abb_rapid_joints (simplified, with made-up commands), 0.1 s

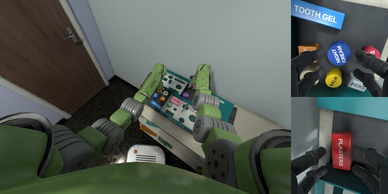R joints 16 44 12 32 153 86 -17, 705 -391 60, 26 -11 -96, -88 38 -28, 43, tips 18 -29 147, 18 29 147, -18 29 146, -18 -30 147. L joints -27 31 26 43 137 124 49, 576 -53 89, 0 0 -100, 42 91 0, 49, tips 18 33 147, 18 -32 146, -18 -33 147, -18 33 147. Torso joints 746. Base. Camera 104 3 778, 52 4 -85, 7 -100 0
T_ROB_R: MoveAbsJ [16.4,44.1,11.9,32.5,152.9,85.7,-17.4], v10, fine, tool0;
T_ROB_R: g_MoveTo 42.8;
T_ROB_R: Set_thumb [18.0,-29.4,147.1];
T_ROB_R: Set_index [18.4,29.4,146.8];
T_ROB_R: Set_middle [-18.4,29.3,146.4];
T_ROB_R: Set_ring [-18.4,-29.6,146.9];
T_ROB_L: MoveAbsJ [-26.8,30.9,25.6,43.3,136.6,124.2,48.8], v10, fine, tool0;
T_ROB_L: g_MoveTo 48.7;
T_ROB_L: Set_thumb [18.4,32.7,147.1];
T_ROB_L: Set_index [18.4,-31.9,146.1];
T_ROB_L: Set_middle [-18.4,-32.5,146.9];
T_ROB_L: Set_ring [-18.4,32.6,146.7];
Set_torso [746.4];
Set_base [0.0,0.0,0.0];

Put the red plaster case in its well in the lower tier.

T_ROB_R: MoveAbsJ [16.4,45.5,9.4,31.1,154.2,82.3,-16.1], v100, fine, tool0;
T_ROB_R: g_MoveTo 36.0;
T_ROB_R: Set_thumb [18.0,-24.4,147.1];
T_ROB_R: Set_index [18.4,25.4,146.8];
T_ROB_R: Set_middle [-18.4,25.8,146.4];
T_ROB_R: Set_ring [-18.4,-25.1,146.9];
T_ROB_L: g_MoveTo 49.0;
T_ROB_L: Set_index [18.4,-32.3,146.2];
T_ROB_L: Set_middle [-18.4,-32.4,146.1];
T_ROB_L: Set_ring [-18.4,32.4,145.9];
Set_base [0.0,0.1,0.0];
